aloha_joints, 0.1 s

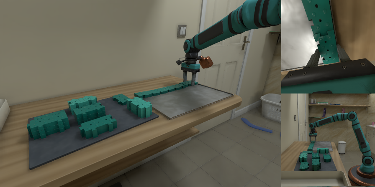R joints 21 18 91 0 71 72, 775 -271 27, 0 0 -100, 100 -6 0, 55. Camera 177 508 316, 77 -52 -36, -57 -82 -2
[0.364, 0.315, 1.589, 0.005, 1.235, 1.262, 0.50]

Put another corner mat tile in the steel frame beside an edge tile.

[0.364, 0.316, 1.592, 0.005, 1.230, 1.262, 0.41]
